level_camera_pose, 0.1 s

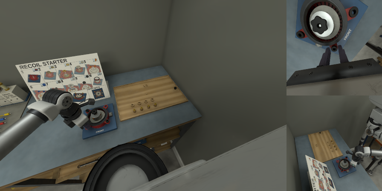R -297 502 220, -1 100 1, 83 1 -55, 26. Base. Camera 574, 0 76 65, 100 0 0
R426625305499600501583501445026 B500500500

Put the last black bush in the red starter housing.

R427619306499600501585501448034
